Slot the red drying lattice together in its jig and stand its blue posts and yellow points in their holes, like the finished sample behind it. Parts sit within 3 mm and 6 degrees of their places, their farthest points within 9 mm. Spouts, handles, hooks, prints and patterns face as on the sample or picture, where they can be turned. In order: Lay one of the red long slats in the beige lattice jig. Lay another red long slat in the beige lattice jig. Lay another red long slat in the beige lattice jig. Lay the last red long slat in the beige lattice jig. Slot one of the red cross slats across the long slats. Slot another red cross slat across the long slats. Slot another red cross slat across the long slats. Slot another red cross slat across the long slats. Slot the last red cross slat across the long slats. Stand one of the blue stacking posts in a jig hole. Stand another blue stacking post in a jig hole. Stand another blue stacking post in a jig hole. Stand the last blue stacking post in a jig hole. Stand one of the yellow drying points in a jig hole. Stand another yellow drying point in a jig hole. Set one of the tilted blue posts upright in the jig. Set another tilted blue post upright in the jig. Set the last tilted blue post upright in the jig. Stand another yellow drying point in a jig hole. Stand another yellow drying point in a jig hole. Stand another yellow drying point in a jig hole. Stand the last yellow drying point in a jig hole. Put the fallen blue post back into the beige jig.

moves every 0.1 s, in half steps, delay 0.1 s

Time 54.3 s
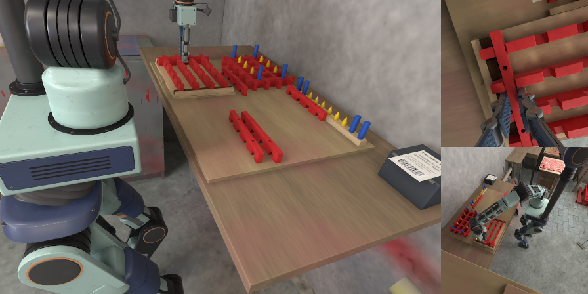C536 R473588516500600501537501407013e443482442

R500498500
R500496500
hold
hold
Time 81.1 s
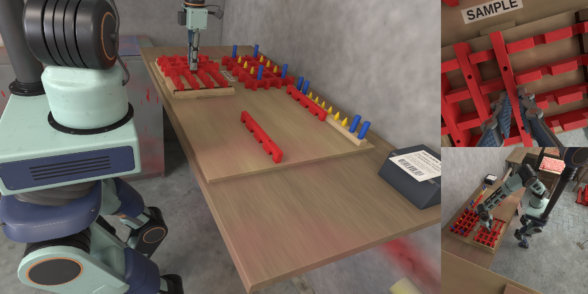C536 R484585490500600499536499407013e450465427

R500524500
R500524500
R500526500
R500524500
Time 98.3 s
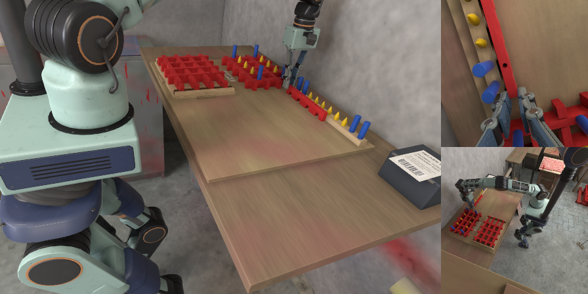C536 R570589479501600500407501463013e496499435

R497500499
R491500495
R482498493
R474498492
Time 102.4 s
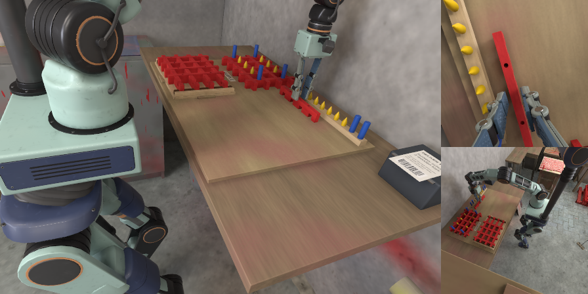C536 R573587453500600500407500463024e495486428

R499516498
hold
hold
hold
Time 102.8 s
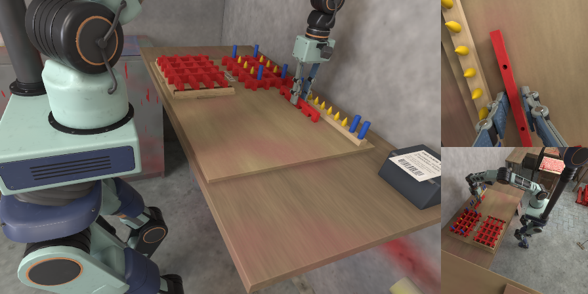C536 R573589453500600500407500463024e495487428

R500500500500500500476
hold
hold
hold
hold
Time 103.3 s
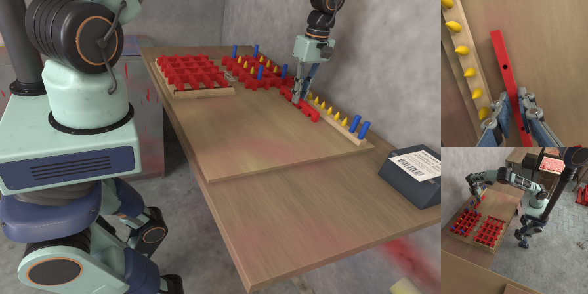C536 R573589453500600500407500463013e495487428

hold
R500492500
R500480500
R495464502500496500500e486484497
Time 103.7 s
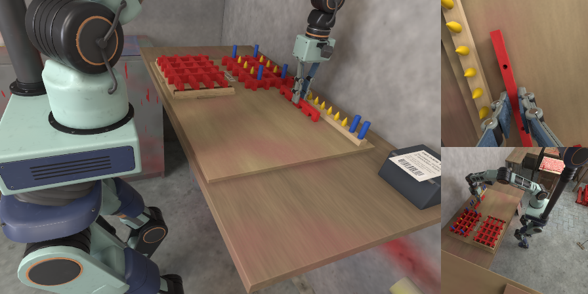C536 R573588453500600500407500463013e495487428

R482450504500488500500e477472497
R465454504500480500500e466462493
R449468507500472500500e459458492
R439484509499466503500e457460492
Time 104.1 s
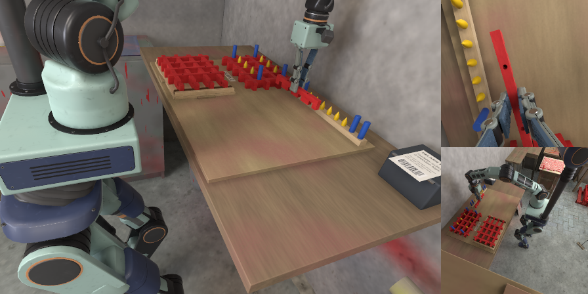C536 R568579453501600500412501453013e490481427

R437492510499464503500e460464493
R437498510500464500500
R437500510500464500500
R435498511498464501500
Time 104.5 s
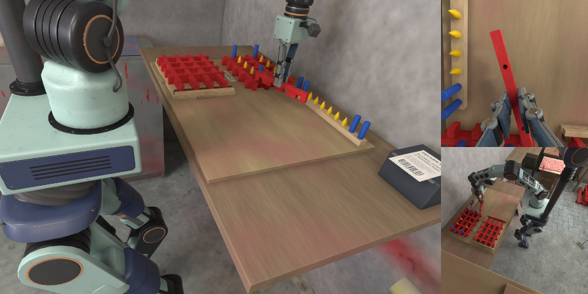C536 R554578455501600500427501431013e481472425

R437498510499464503500
R437498510499462503500
R438498508501464502500
R437500510500464500500
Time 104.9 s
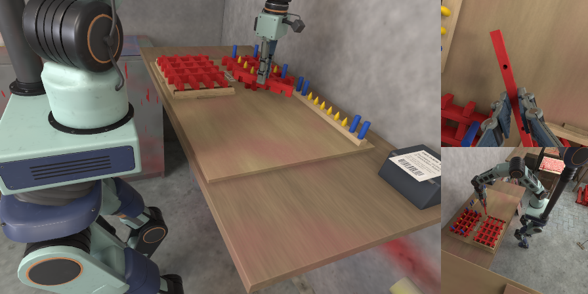C536 R540577457500600500449500414013e473466422

R437498510500464500500
R437498510498464501500
R437498510499464503500
R437500510499464503500
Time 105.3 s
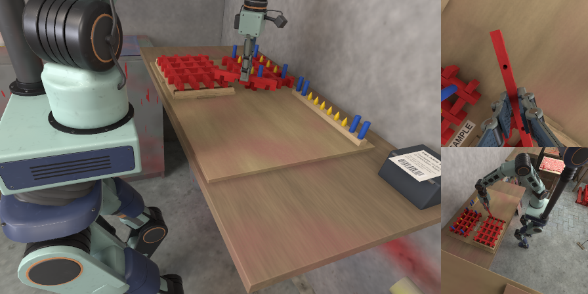C536 R526577459501600500474500403013e466460418

R437500510500464500500
R437498510500466500500
R436498508499466503500
R437498510499464503500
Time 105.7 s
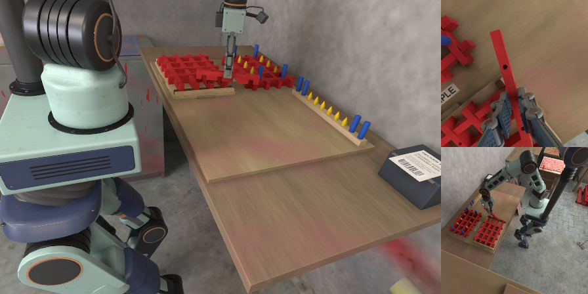C536 R512577462501600500501500400013e461456413

R437498510500464500500
R440498509500466500500
R449498507501470502500
R461500506499478503500
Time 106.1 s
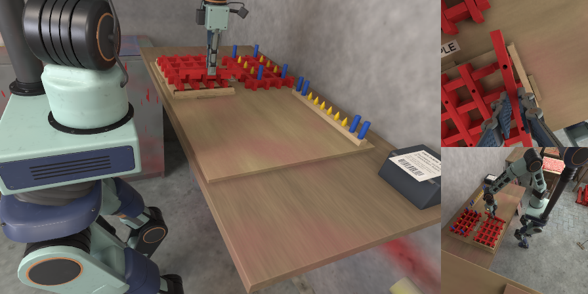C536 R499577463501600500527500404013e456453409

R474500505500486500500
R484502503500492500500
R494504501
hold
